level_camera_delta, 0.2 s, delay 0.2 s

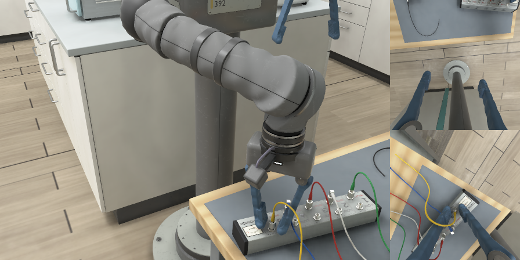R 130 490 504, 0 100 0, -92 0 40, 20. L 251 284 883, 0 100 0, -98 0 -21, 124. Camera 546, 0 52 86, 100 1 0

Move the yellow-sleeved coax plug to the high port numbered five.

R500500500500515500480
